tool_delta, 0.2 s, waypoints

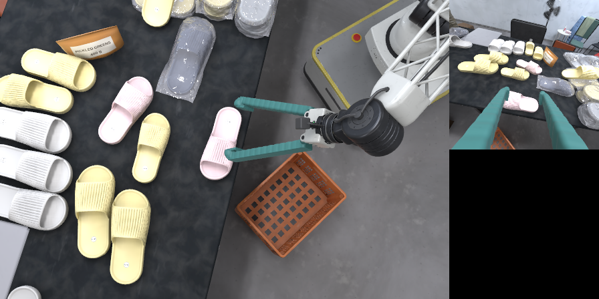R 45 1101 272, -60 78 18, 19 -8 98, 115. Camera 2092, 0 98 19, 100 0 0

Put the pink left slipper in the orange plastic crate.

R490479525509484505500
